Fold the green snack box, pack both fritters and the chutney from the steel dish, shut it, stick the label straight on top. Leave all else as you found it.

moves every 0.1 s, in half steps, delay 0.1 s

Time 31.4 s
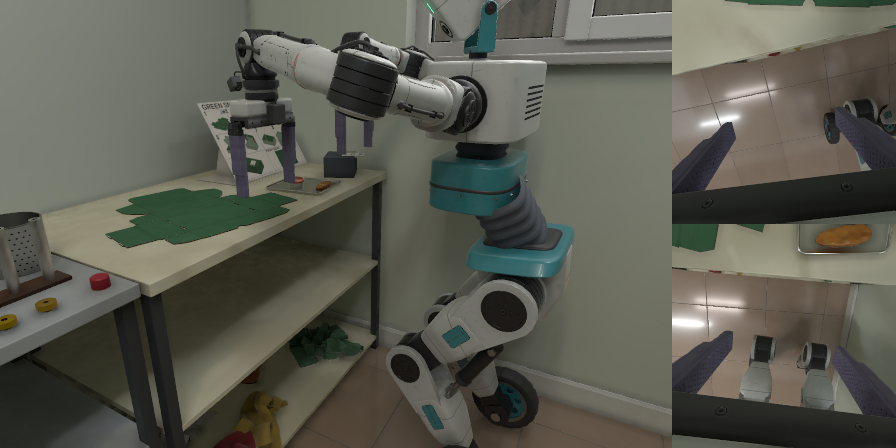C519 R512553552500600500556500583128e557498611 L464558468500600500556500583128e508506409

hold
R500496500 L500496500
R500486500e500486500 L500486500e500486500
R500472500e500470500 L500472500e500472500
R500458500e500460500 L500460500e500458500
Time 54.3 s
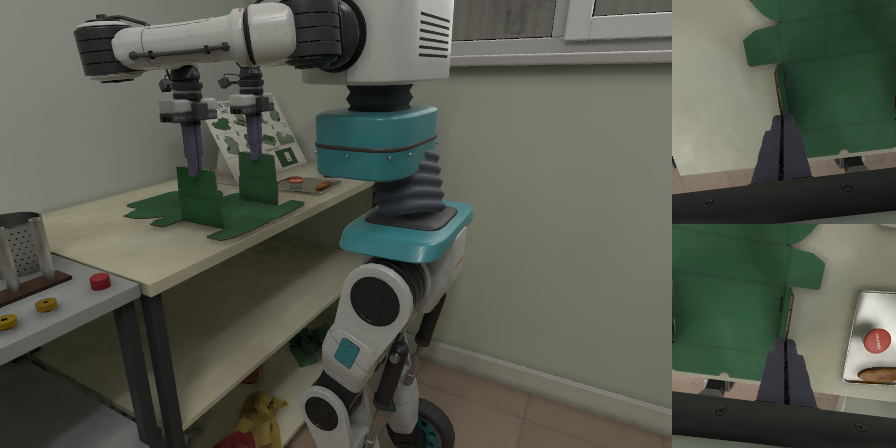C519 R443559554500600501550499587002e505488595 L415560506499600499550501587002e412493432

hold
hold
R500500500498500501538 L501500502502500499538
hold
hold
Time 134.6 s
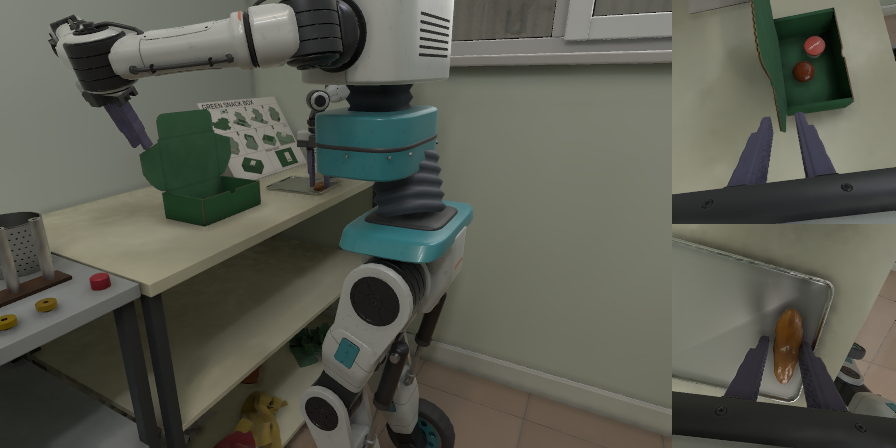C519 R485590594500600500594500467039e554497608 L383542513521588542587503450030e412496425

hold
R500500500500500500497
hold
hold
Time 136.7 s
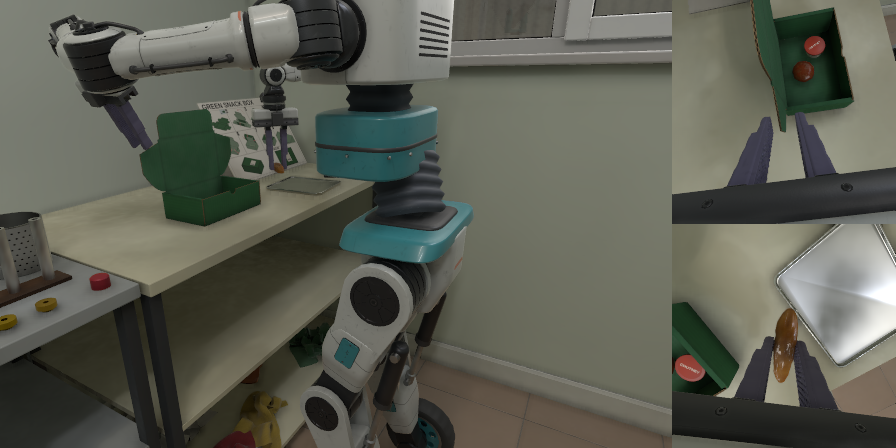C519 R453571576500600500594500535027e522494604 L383542513521588542587503450030e412496425

R438488465501462502500
R437490460501462502500e439494466
R433492446501466502500e433492458
R430494432500468500500e425494447
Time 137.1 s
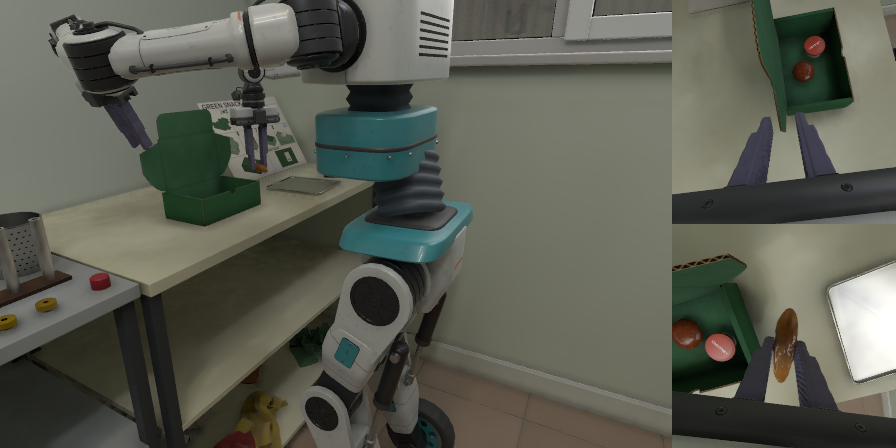C519 R439569568500600500580500561027e508493597 L383542513521588542587503450030e412496425

R434496419500474500500
R437496414501480502500
R439498413499482503500
R438498412499482503500
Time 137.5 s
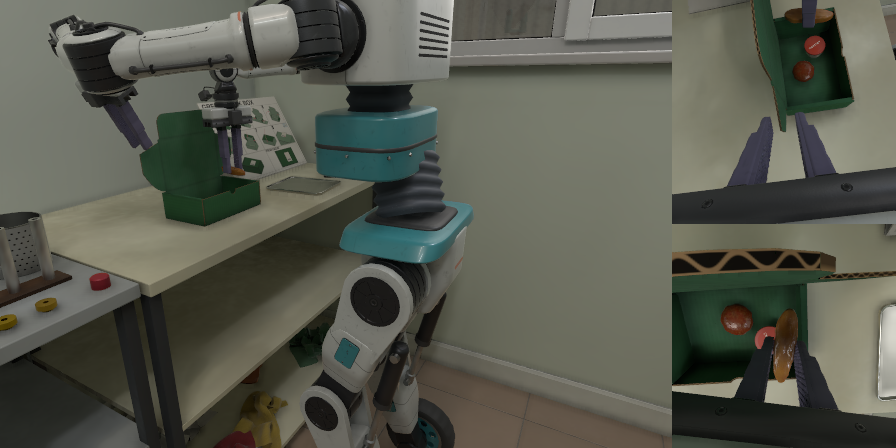C519 R424568551501600500565499576027e491493583 L383542513521588542587503450030e412496425

R438498412501482502500
R441500416500482500500e449498406
R453512433498484501500e462504419
R466520453499490503500e476508439
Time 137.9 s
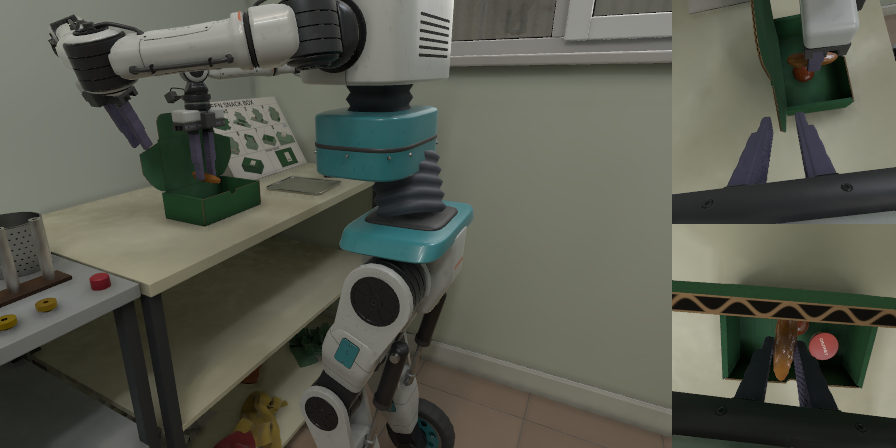C519 R412567533501600500556500583027e478494563 L383542513521588542587503450030e412496425

R483514475501496502500
hold
R499500503
hold
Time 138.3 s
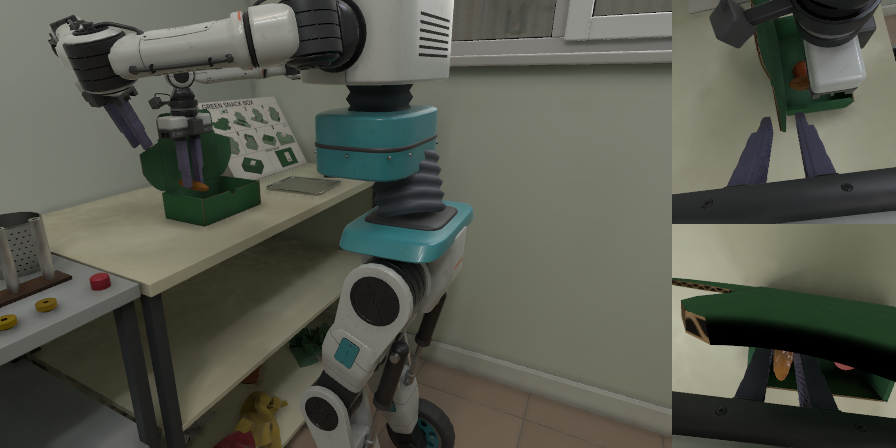C519 R406570524500600500550500587027e475495554 L383542513521588542587503450030e412496425

hold
hold
R500536500
R500572500500498500500
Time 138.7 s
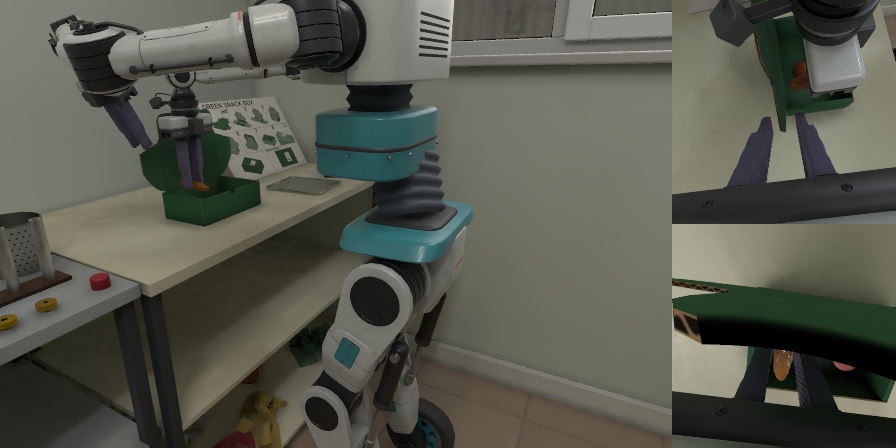C519 R406571525500600500550500587027e475495554 L383542513521588542587503450030e412496425

R499574498
R499558498
R500544500
R500534500
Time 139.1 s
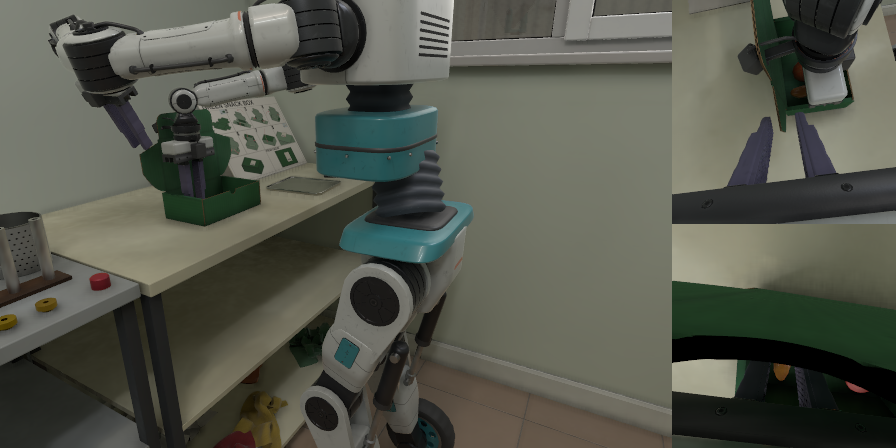C519 R406586525500600500549500587027e475503550 L383542513521588542587503450030e412496425

R498520501
hold
R500500500
hold
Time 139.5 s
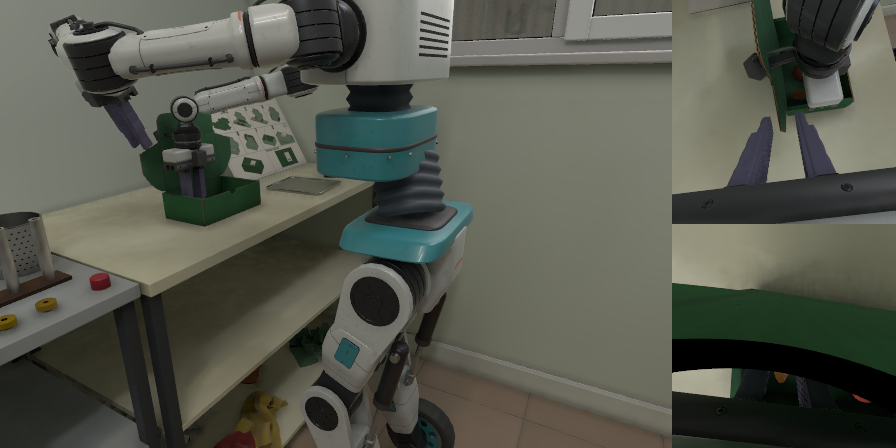C519 R406590525500600500549500587027e475506548 L383542513521588542587503450030e412496425

R500500500500500500511
hold
hold
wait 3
R500494500
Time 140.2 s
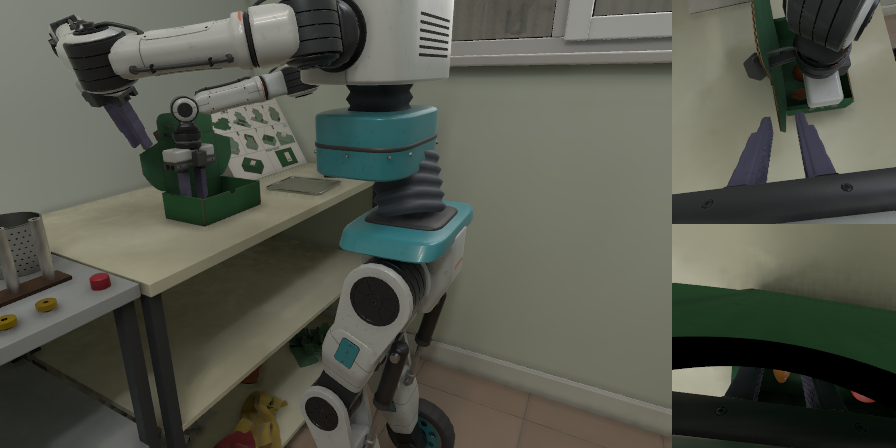C519 R406590525500600500549500587038e475506549 L383542513521588542587503450030e412496425

R500466500
R501432502
R502410503e502448532
R507408510498496501500e505446540
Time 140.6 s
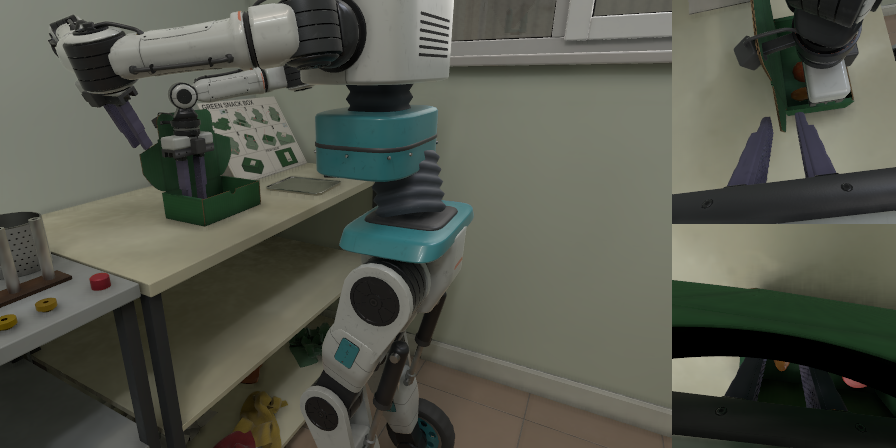C519 R406579525500600500549500587038e475502552 L383542513521588542587503450030e412496425

R527432537498490504500e525462577
R548462564497484507500e549478609
R558476579497482509500
R559480581497482509500
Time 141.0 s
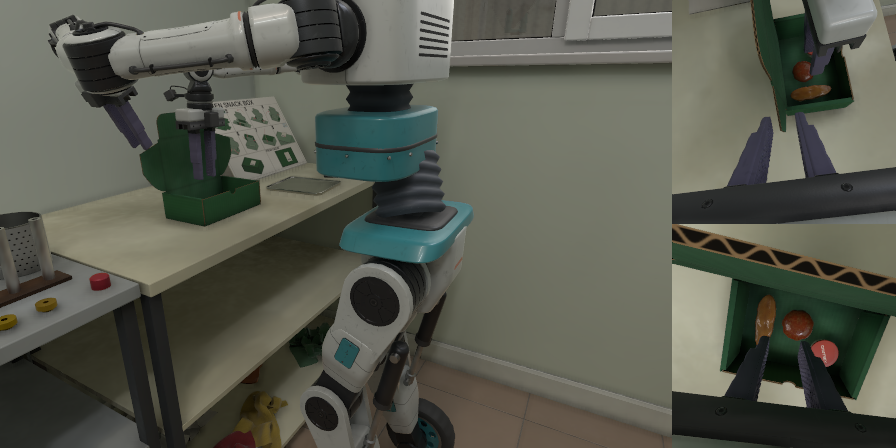C519 R414566535495600499541503591038e481493568 L383542513521588542587503450030e412496425

R561482580497480509500
R558482579497480509500
R554480577498478511500e584488571
R548478571498476511500
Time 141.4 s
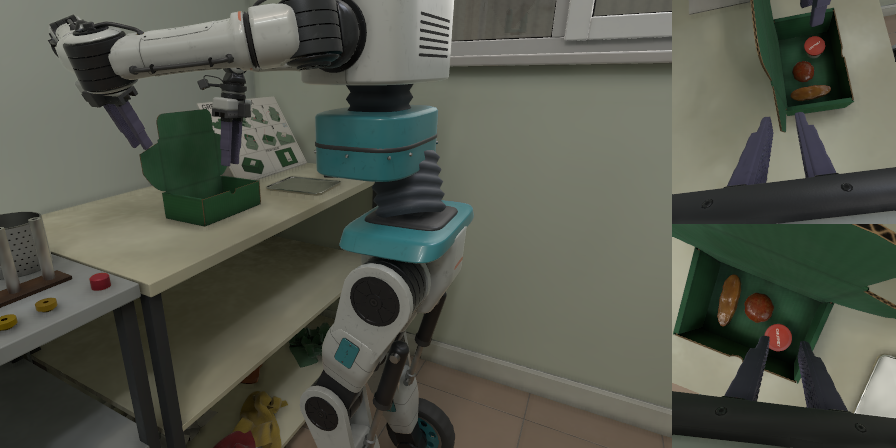C519 R426561552486599495526509596038e499492590 L383542513521588542587503450030e412496425

R531476556496472512500
R513476542496470515500
R505478533497470517500
R500476529497470517500
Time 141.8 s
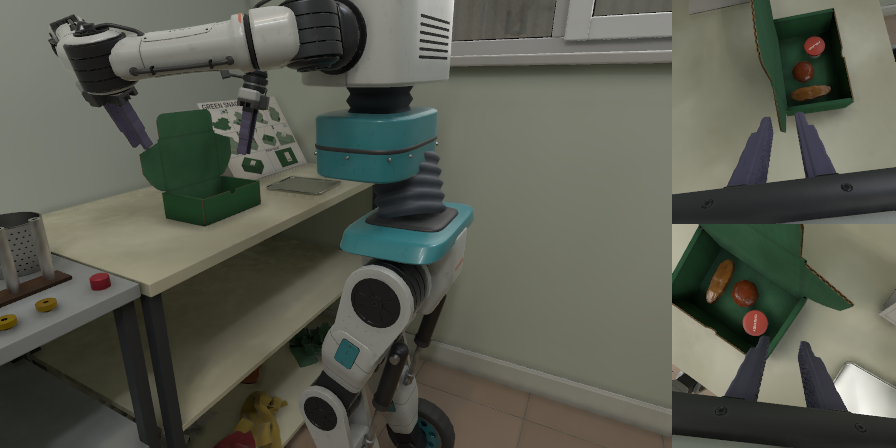C519 R432556564477597488504513599038e515491601 L383542513521588542587503450030e412497425

R499476527497470517500
R499476527497470517500
R501476526497468517500
R500476524497468517500
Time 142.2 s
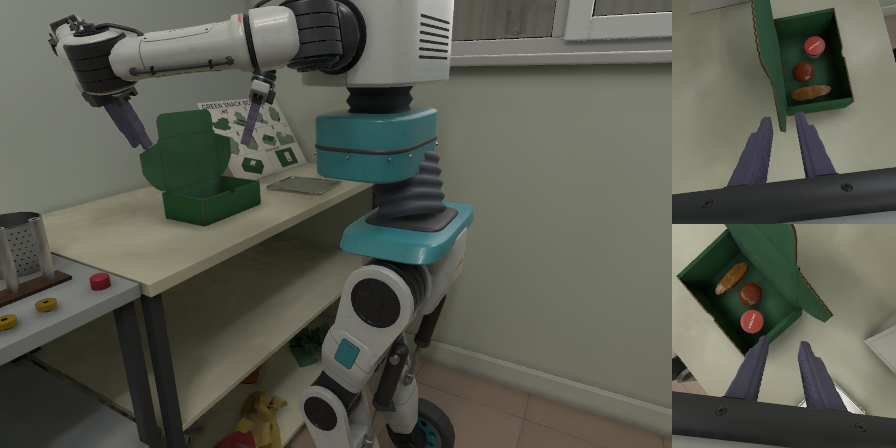C519 R432551570468592479478514597038e525492605 L383542513521588542587503450030e412497425

R500476524495470518500
R500476524495470518500e523498506
R498478526497468517500
R496480522497468517500
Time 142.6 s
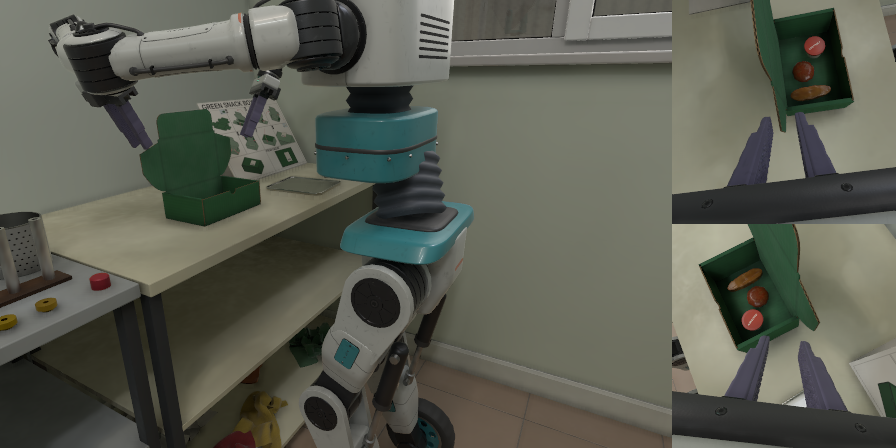C519 R432545576462587468454513588038e531493606 L383542513521588542587503450030e412497425

R492490520497470517500
R486496519497470517500
R480502513497468517500
R476508511497468517500
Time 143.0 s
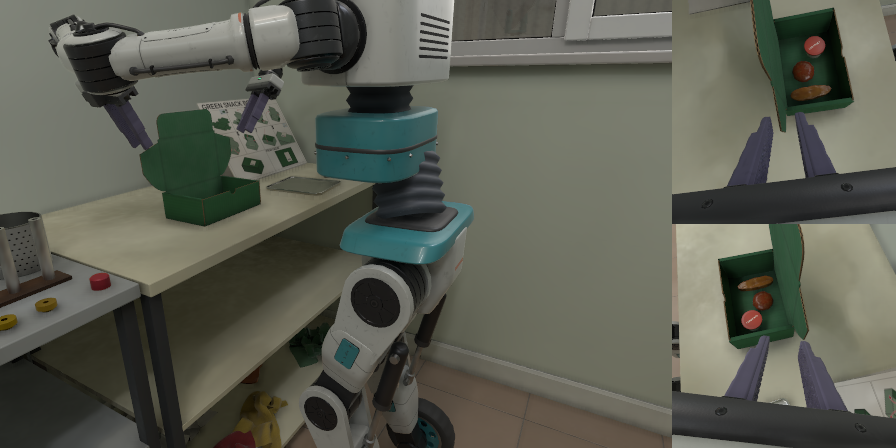C519 R430543580461581456433508574038e531495606 L383542513521588542587503450030e412497425

R475512510496470519500
R475512510498470518500
R478510510498472516500
R481510508497478514500
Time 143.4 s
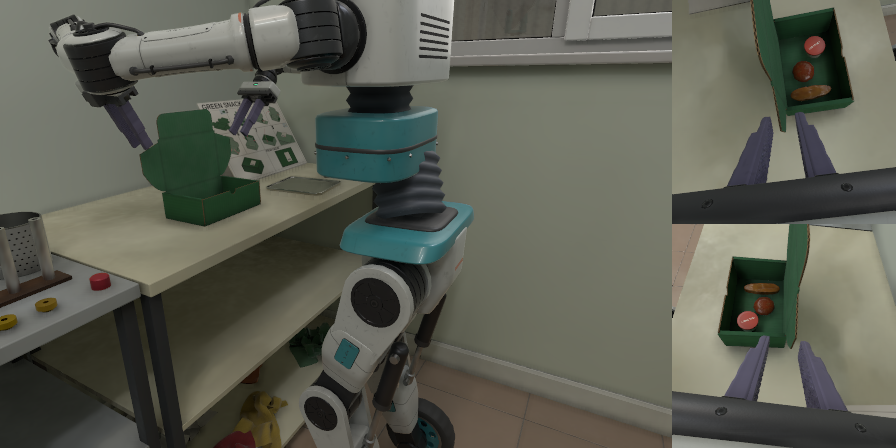C519 R424545582462574444417500556038e524499604 L383542513521588542587503450030e412497425

R489506505498488508500
hold
hold
hold
